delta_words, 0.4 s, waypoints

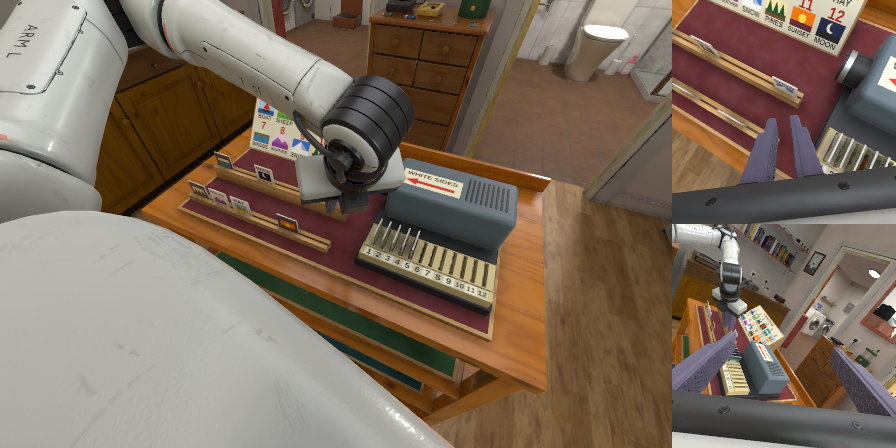R 372 110 19, -49 7 87, 78 -41 47, 128. L 3 342 347, -9 86 51, 98 -1 20, 18. Base. Head 39 49. Camera 466, 0 75 66, 100 0 0

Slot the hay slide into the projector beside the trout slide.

R right 0 tipaway 0 L left 121 down 1 away 43 ccw 27 tipleft 1 B500500500 E500500
